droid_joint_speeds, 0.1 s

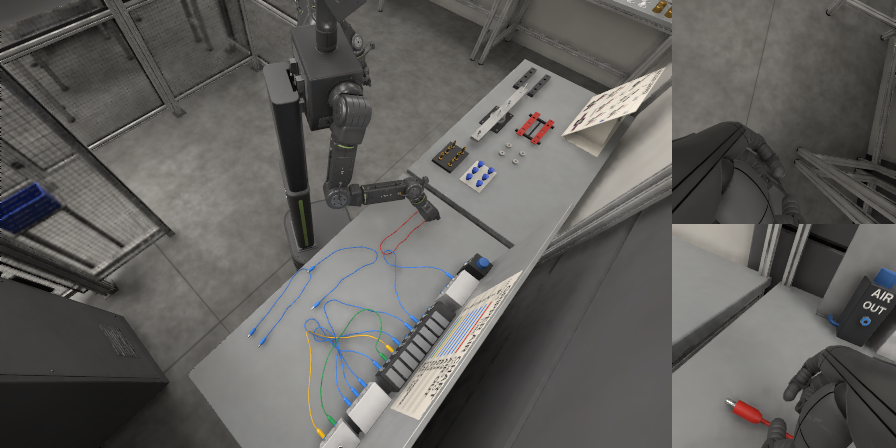R joints -18 14 10 106 -10 -56 74, 406 -382 33, 33 15 -93, 43 -90 0, 10, tips 14 24 90, 14 56 91, 5 36 63, -8 34 56, -18 33 50. L joints 56 86 -100 100 129 -32 62, 374 345 135, 9 -93 -36, -29 -37 88, 9, tips 14 -24 90, 15 -55 91, 6 -36 62, -8 -34 55, -18 -33 50. Torso joints 933. Base. Camera -190 -877 1160, 15 44 -89, 96 -28 2

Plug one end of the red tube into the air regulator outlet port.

[0.16, -0.09, -0.04, -0.37, -0.16, 0.22, 0.08, 0.91, 0.000, 0.010, 0.000, 0.002, -0.023, -0.005, 0.000, 0.000, 0.000, 0.000, 0.000, 0.000, 0.000, 0.000, 0.000, 0.00, 0.00, 0.00, -0.01, 0.00, 0.00, 0.00, 0.88, 0.000, 0.000, 0.000, 0.000, 0.000, 0.000, 0.000, 0.000, 0.000, 0.000, 0.000, 0.000, 0.000, 0.000, 0.000, 0.000, 0.000, 0.000, 0.00]
